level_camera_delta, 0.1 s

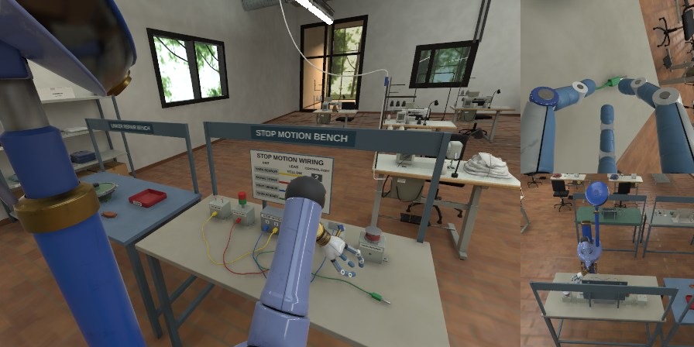R 316 656 666, 70 68 -20, 9 -36 -93, 32, tips 0 -24 147, 21 12 147, -21 12 147. Base. Camera 1604, -2 37 93, 100 5 0

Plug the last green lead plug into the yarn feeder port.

R523508483500517501501i500500500m500500500 B500500500
